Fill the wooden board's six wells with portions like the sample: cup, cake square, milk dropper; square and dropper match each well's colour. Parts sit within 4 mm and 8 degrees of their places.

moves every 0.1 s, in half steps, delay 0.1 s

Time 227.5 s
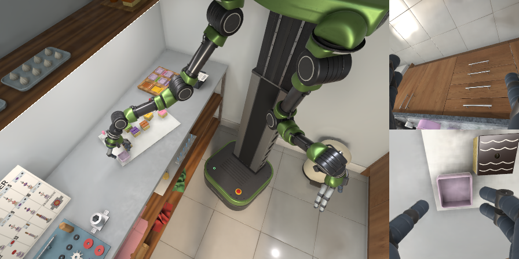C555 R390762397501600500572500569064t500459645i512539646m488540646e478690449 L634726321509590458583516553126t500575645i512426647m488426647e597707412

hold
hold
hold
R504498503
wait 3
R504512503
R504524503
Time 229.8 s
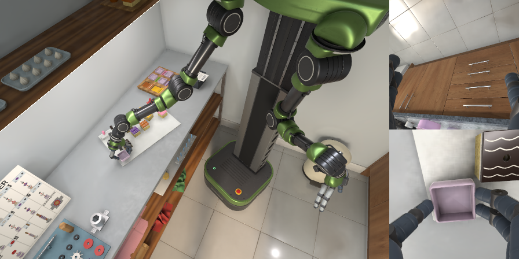C555 R390768397500600500573500569050t500466645i512533646m488533646e477690449 L634726321509590458583516553126t500575645i512426647m488426647e597707412

R504370511
R504366521500498500500
R503384547500496500500
R505412578500494498500
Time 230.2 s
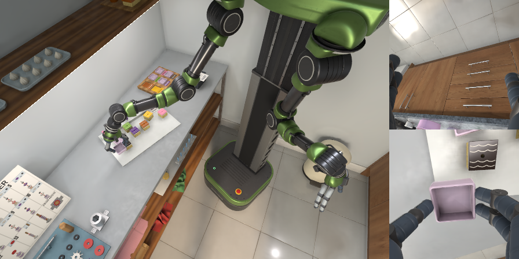C555 R390747399499600499572501570050t500466645i512533646m488533647e480693451 L634726321509590458583516553126t500575645i512426647m488426647e597707412

R508448609500494498500
R510476628500492498500
R512494639500492500500
R511498643500492500500
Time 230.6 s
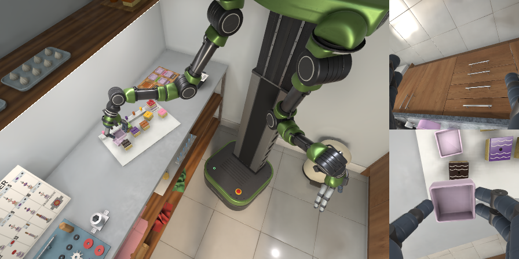C555 R391736415500600499569501572050t500466645i512533646m488533647e483696458 L634726321509590458583516553126t500575645i512426647m488426647e597707412

R511500643502494500500
R510498640502494498500
R512500641502494498500
R510498640500492500500
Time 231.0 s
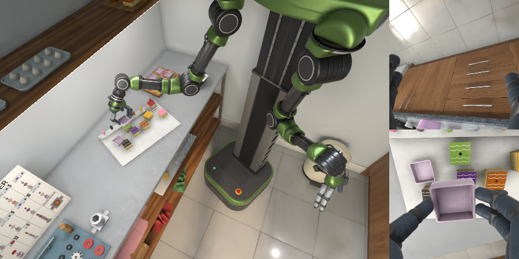C555 R393736439500600500566501575050t500466645i512533646m488533647e488700468 L634726321509590458583516553126t500575645i512426647m488426647e597707412

R511500643500492500500
R511498643500492500500
R512498641
R512498641500494500500
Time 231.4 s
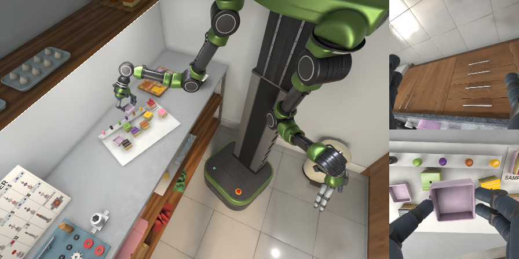C555 R395736463500600499563501578050t500466645i512533646m488533647e490701476 L634726321509590458583516553126t500575645i512426647m488426647e597707412

R512500641500494500500
R512500641502492500500
R512500641502492500500
R512498641502492500500
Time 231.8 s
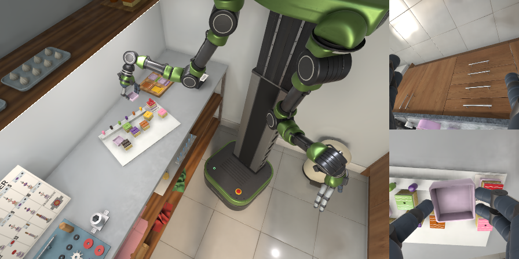C555 R396736487500600499560501580050t500466645i512533646m488533647e489700484 L634726321509590458583516553126t500575645i512426647m488426647e597707412

R512502641500494500500
R512506641500494500500
R512516639500494498500
R512524639502494500500
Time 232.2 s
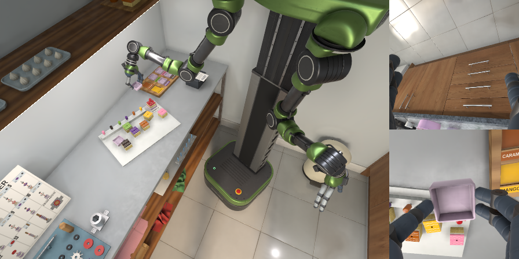C555 R398737511500600499556501583050t500466645i512533646m488533647e486697493 L634726321509590458583516553126t500575645i512426647m488426647e597707412

R511538634502494500500
R513550627502494500500
R512568610
R511580592
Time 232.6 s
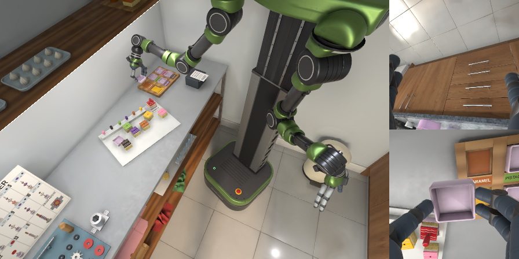C555 R399743535500600499553500585050t500466645i512533646m488533647e482692504 L634726321509590458583516553126t500575645i512426647m488426647e597707412

R508586563500498500500
R507582540
R505568517
R505552507
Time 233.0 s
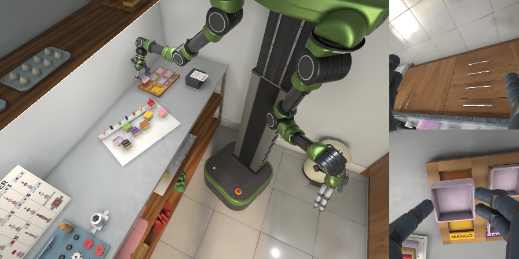C555 R400758547501600499552501585050t500466645i512533646m488533647e477685512 L634726321509590458583516553126t500575645i512426647m488426647e597707412

R502530502
hold
hold
hold
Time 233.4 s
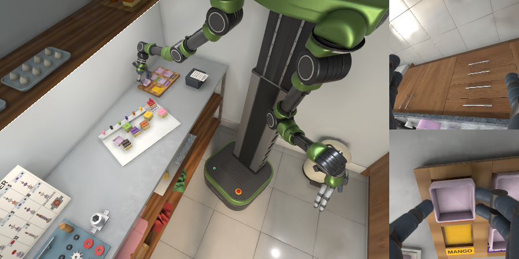C555 R401765549500600499552500586050t500466645i512533646m488533647e475682515 L634726321509590458583516553126t500575645i512426647m488426647e597707412

hold
hold
hold
R503496496
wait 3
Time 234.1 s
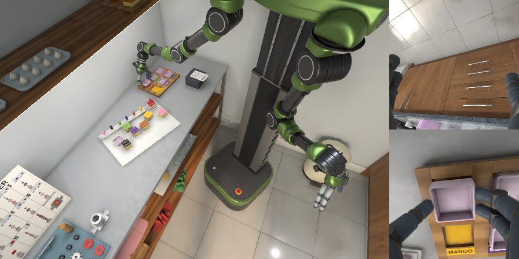C555 R401765548500600500552500586050t500466645i512533646m488533647e475683514 L634726321509590458583516553126t500575645i512426647m488426647e597707412

hold
R504500501
R504502499
R504506499
R504508499
R502510498
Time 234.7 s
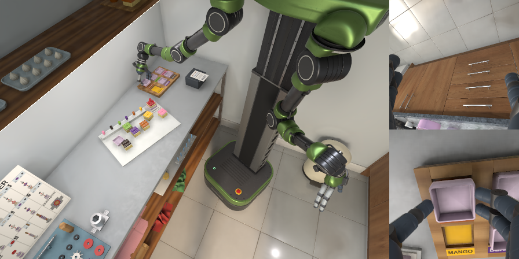C555 R401765548500600499552500585050t500466645i512533646m488533647e476683514 L634726321509590458583516553126t500575645i512426647m488426647e597707412

R502508500
R502510500
R502510500
Rt500503500i500498500m500498500
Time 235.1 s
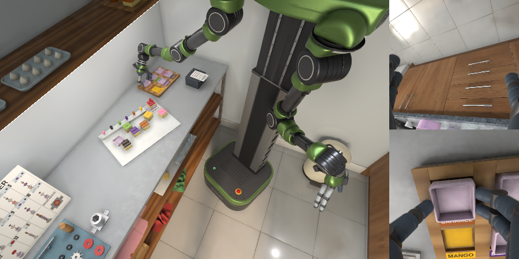C555 R401767548500600499552500586050t500466645i512533646m488533647e475682515 L634726321509590458583516553126t500575645i512426647m488426647e597707412

R502504498t500499500i500499500m500499500
Rt500498500i500502500m500502500
Rt500497500i500503500m500503500
Rt500497500i500504500m500504500
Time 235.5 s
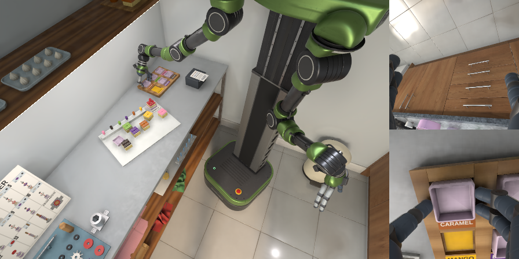C555 R401769548500600499552500585053t500464645i512534646m488534647e474681515 L634726321509590458583516553126t500575645i512426647m488426647e597707412

Rt500497500i500504500m500504500
hold
Rt500498500
hold
Ri500501500
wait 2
R500474498t500499500i500501500m500501500
R500452490
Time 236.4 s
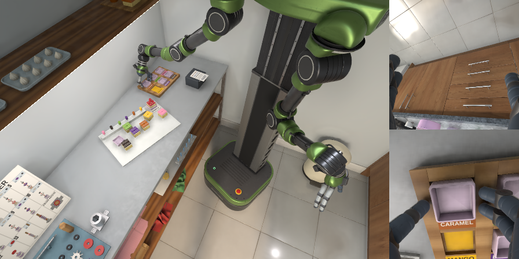C555 R401769548500600499552500586061t500460645i512539646m488539647e474681515 L634726321509590458583516553126t500575645i512426647m488426647e597707412

R494434458i500501500
R488432424m500501500
R482444391500502500500
R479458374
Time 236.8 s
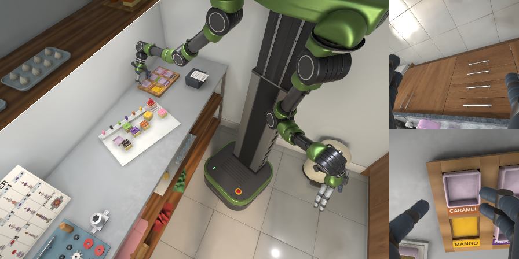C555 R400760543500600500552500585063t500459645i512539646m488539647e478687509 L634726321509590458583516553126t500575645i512426647m488426647e597707412

R477472363500504500500
R476480361500504500500
R476488361500506500500
R476492361
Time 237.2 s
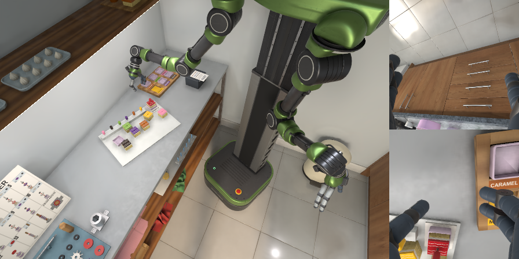C555 R395754520500600500554500584063t500459645i512539646m488540647e482694497 L634726321509590458583516553126t500575645i512426647m488426647e597707412

R476494361500504502500
R476496361498504502500
R476496359498504502500
R476496361498504500500
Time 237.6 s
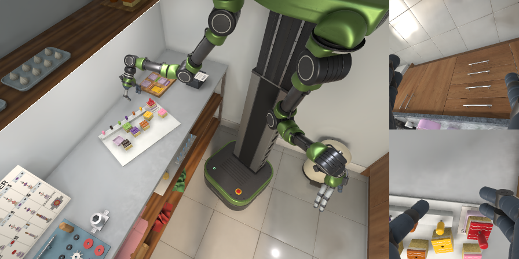C555 R391753497500600500556500583063t500459645i512539646m488540647e483697488 L634726321509590458583516553126t500575645i512426647m488426647e597707412

R478498361500504500500
R478498361500504500500
R476500361500506502500
R476500361
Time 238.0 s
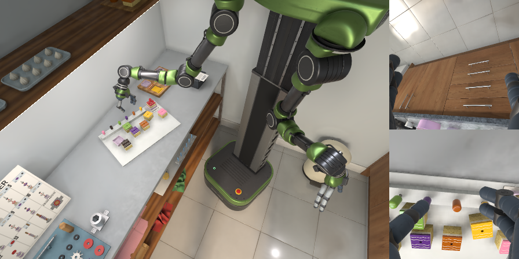C555 R386753473501600500558499582063t500459645i512539646m488540647e482697479 L634726321509590458583516553126t500575645i512426647m488426647e597707412

R476502361500504502500
R476504361500504500500
R477510365
R477514374498504502500
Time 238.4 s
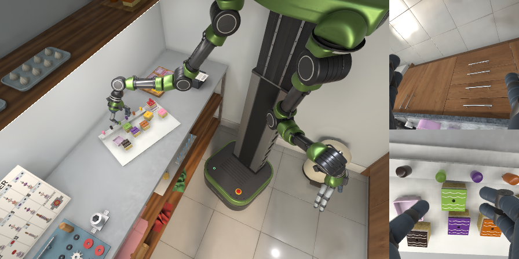C555 R382754449500600501560499580063t500459645i512539646m488540647e478695470 L634726321509590458583516553126t500575645i512426647m488426647e597707412

R482522391498502502500
R486526412
R492528437
R495528462
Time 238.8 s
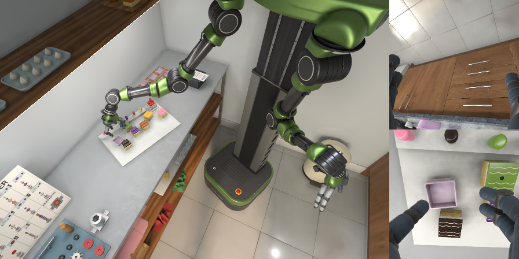C555 R378758429501600500561500579063t500459645i512539646m488540647e472690462 L634726321509590458583516553126t500575645i512426647m488426647e597707412

R499520482
hold
hold
hold
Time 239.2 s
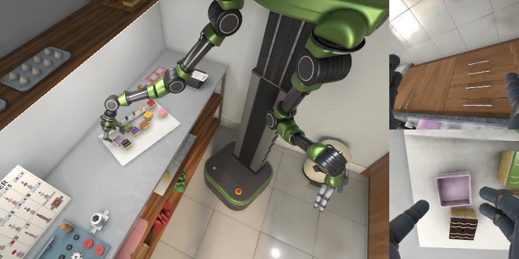C555 R377762424500600500561500579063t500459645i512539646m488540647e469687460 L634726321509590458583516553126t500575645i512426647m488426647e597707412

hold
hold
hold
R502500502
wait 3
R502510502
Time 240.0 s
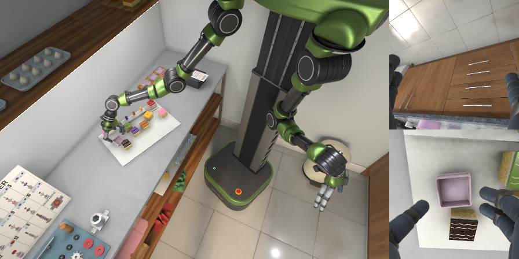C555 R377762424500600500561500579063t500459645i512539646m488540647e469687460 L634726321509590458583516553126t500575645i512426647m488426647e597707412

R502524502
R502536502
R502538500t500504500i500496500m500496500
R502532500t500505500i500495500m500495500
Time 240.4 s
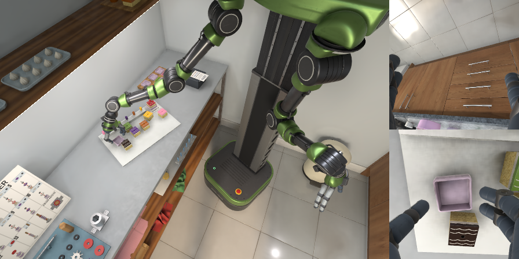C555 R377766424500600500561500579063t500459645i512539646m488540647e468686459 L634726321509590458583516553126t500575645i512426647m488426647e597707412

R504524501t500505500i500495500m500495500
R504514501t500505500i500495500m500495500
Rt500505500i500495500m500495500
Rt500502500i500498500m500498500
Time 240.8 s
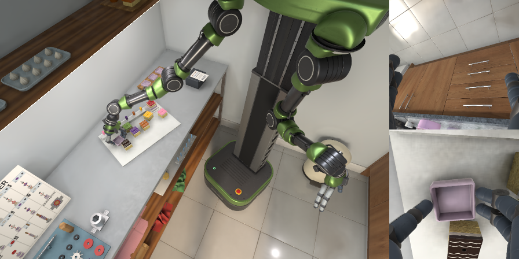C555 R377771424500600500561500579053t500465645i512534646m488535647e466684459 L634726321509590458583516553126t500575645i512426647m488426647e597707412

R502498500t500504499i500497499m500497499
hold
R502494500t500506499i500496499m500496499
R502476502i500496500
R503454507
R510428524
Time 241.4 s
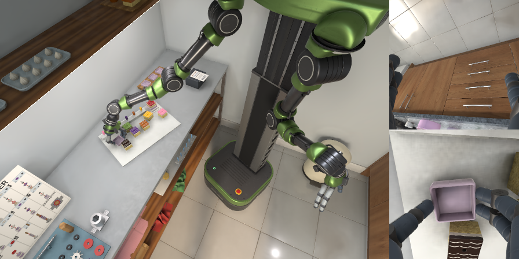C555 R377770424500600500561500579050t500466645i512534646m488534646e466685459 L634726321509590458583516553126t500575645i512426647m488426647e597707412

R520414545
R531414573500498500500
R539426595
R544444612500496498500
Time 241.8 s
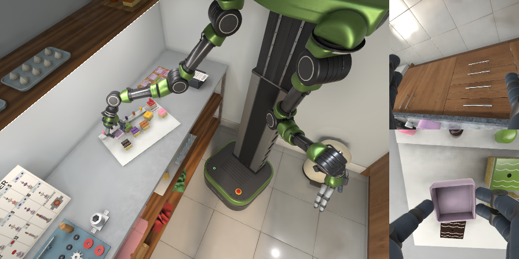C555 R379757430500600499561501579050t500466645i512534646m488534646e474691463 L634726321509590458583516553126t500575645i512426647m488426647e597707412

R547458619500496498500
R548472623500496498500
R549482625500496500500
R551488626500496500500
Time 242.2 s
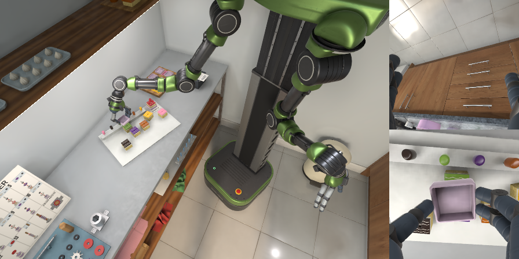C555 R386749450500600499559501581050t500466645i512534647m488534646e483698471 L634726321509590458583516553126t500575645i512426647m488426647e597707412

R551492628502496500500
R549494625502496498500
R549498625500496498500
R549500625500494498500
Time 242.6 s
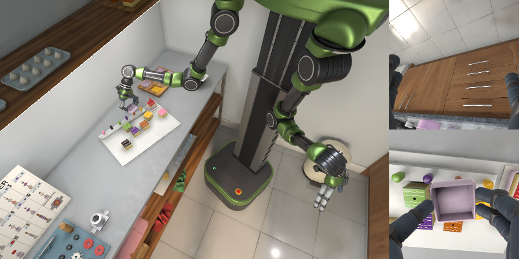C555 R395747472499600500557501582050t500466645i512534647m488534646e491702478 L634726321509590458583516553126t500575645i512426647m488426647e597707412

R549500627
R549500627502494500500
R549502625
R549504625500496500500
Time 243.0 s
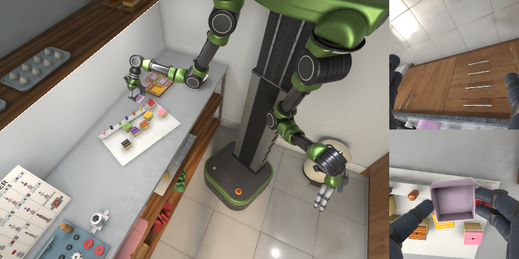C555 R403748493500600500555500584050t500466645i512534647m488534646e495703484 L634726321509590458583516553126t500575645i512426647m488426647e597707412

R549508625500496500500
R550516624500496500500
R550524622500496498500
R547532615
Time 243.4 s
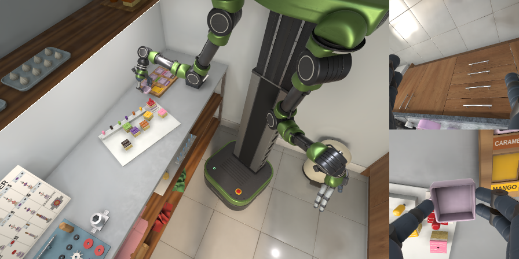C555 R411749515499600499553501585050t500466645i512534647m488534646e497703491 L634726321509590458583516553126t500575645i512426647m488426647e597707412

R541542604502498500500
R531550581502498500500
R524556557
R514552531
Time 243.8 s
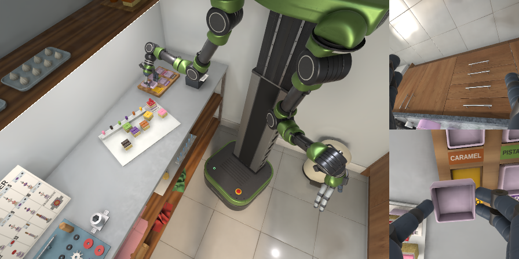C555 R418756533500600499552501586050t500466645i512534647m488534646e497701498 L634726321509590458583516553126t500575645i512426647m488426647e597707412

R509544516
R503526505
hold
hold
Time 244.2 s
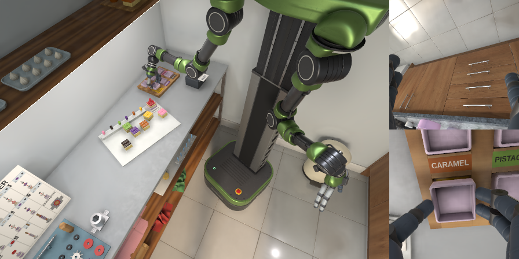C555 R420764537500600500551500586050t500466645i512534647m488534646e496700500 L634726321509590458583516553126t500575645i512426647m488426647e597707412

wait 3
R502498498
hold
hold
R503500496
R503502496
R503506496
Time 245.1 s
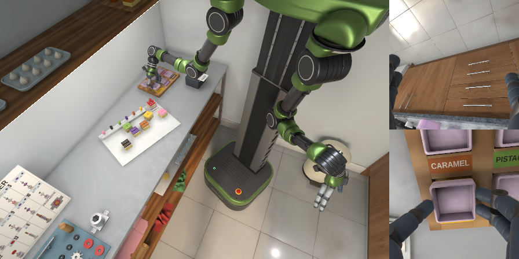C555 R420765537500600500551500586050t500466645i512534647m488534646e496700500 L634726321509590458583516553126t500575645i512426647m488426647e597707412

R502508498
R502510498
R502510498
R502510498
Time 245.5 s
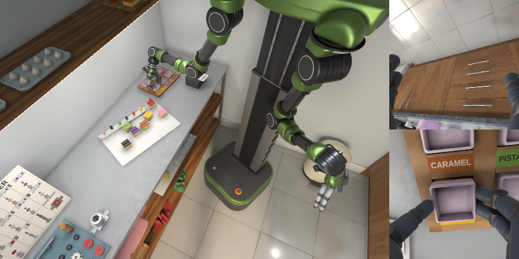C555 R420766537500600500551500586050t500466645i512534647m488534646e496700499 L634726321509590458583516553126t500575645i512426647m488426647e597707412

R502510498
R502508500t500502500i500498500m500498500
R502504500t500499500i500499500m500499500
Rt500499500i500502500m500502500
